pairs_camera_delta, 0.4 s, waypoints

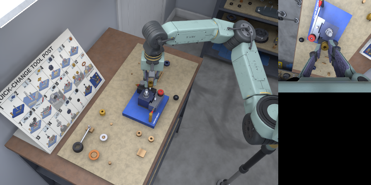R 48 -47 986, -1 59 81, -100 -7 3, 21. Base. Camera 906, 1 -60 -80

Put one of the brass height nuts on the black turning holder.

position x=+0 y=+4 z=+3 grip=-8 | base forward=+0 left=+0 turn_left=+0.0
